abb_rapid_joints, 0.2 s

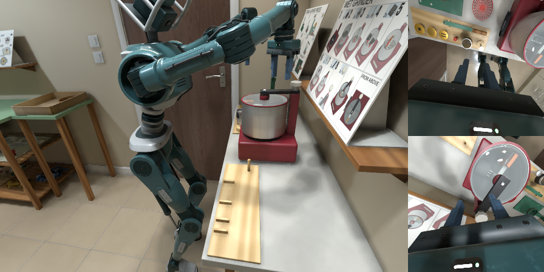R joints 108 18 -87 73 -76 102 23, 513 -71 370, 1 1 -100, -56 83 0, 56. L joints 113 53 -88 103 -71 107 -133, 420 246 375, -2 1 -100, -12 -99 0, 32. Torso joints 437. Base. Camera 306 -905 551, -11 88 -45, 99 8 -7
T_ROB_R: MoveAbsJ [108.0,18.0,-87.1,72.9,-76.1,102.4,23.1], vmax, fine, tool0;
T_ROB_R: g_MoveTo 55.7;
T_ROB_L: MoveAbsJ [112.9,52.5,-87.8,103.0,-70.7,107.2,-133.3], vmax, fine, tool0;
T_ROB_L: g_MoveTo 31.7;
Set_torso [437.1];
Set_base [0.0,0.0,0.0];

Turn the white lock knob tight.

T_ROB_R: MoveAbsJ [110.8,26.3,-87.9,86.1,-71.7,102.0,13.9], vmax, fine, tool0;
T_ROB_L: MoveAbsJ [113.0,52.5,-87.8,103.0,-70.7,107.3,-133.2], vmax, fine, tool0;
Set_base [-0.1,-0.1,0.0];
